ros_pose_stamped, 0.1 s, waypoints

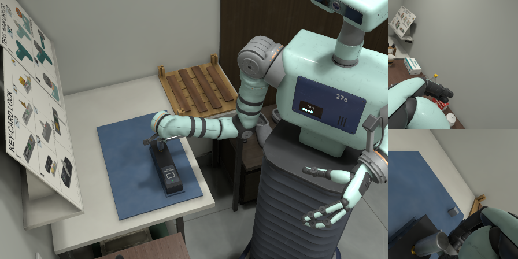R 153 -530 114, -12 6 -99, -61 -80 3, 13, tips 11 26 104, 16 50 105, 3 51 105. L 482 95 619, 33 -87 -37, -89 -42 19, 81, tips 13 10 103, 18 -89 104, 3 -89 105. Base. Camera 965 190 1261, -57 -41 -72, -56 83 -3
right_pose: {position: {x: 0.1532, y: -0.5299, z: 0.1144}, orientation: {x: -0.945, y: 0.320, z: 0.069, w: 0.009}}
right_gripper: {position: 0.0126}
right_thumb: {thumb_x: 0.0113, thumb_y: 0.0255, thumb_z: 0.1039}
right_index: {index_x: 0.0157, index_y: 0.0504, index_z: 0.1052}
right_middle: {middle_x: 0.0035, middle_y: 0.0512, middle_z: 0.1051}
left_pose: {position: {x: 0.4816, y: 0.0949, z: 0.6188}, orientation: {x: 0.726, y: -0.399, z: 0.425, w: 0.365}}
left_gripper: {position: 0.0806}
left_thumb: {thumb_x: 0.0127, thumb_y: 0.0103, thumb_z: 0.1033}
left_index: {index_x: 0.0178, index_y: -0.0890, index_z: 0.1043}
left_middle: {middle_x: 0.0034, middle_y: -0.0895, middle_z: 0.1053}
base: {forward: 0.0000, left: 0.0000, turn_left: 0.000}

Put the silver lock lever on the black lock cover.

right_pose: {position: {x: 0.1532, y: -0.5303, z: 0.1059}, orientation: {x: -0.945, y: 0.320, z: 0.069, w: 0.010}}
right_gripper: {position: 0.0002}
right_thumb: {thumb_x: 0.0131, thumb_y: 0.0446, thumb_z: 0.0970}
right_index: {index_x: 0.0163, index_y: 0.0350, index_z: 0.0993}
right_middle: {middle_x: 0.0038, middle_y: 0.0448, middle_z: 0.1019}
left_pose: {position: {x: 0.4815, y: 0.0948, z: 0.6186}, orientation: {x: 0.726, y: -0.399, z: 0.426, w: 0.364}}
base: {forward: 0.0006, left: -0.0004, turn_left: 0.000}
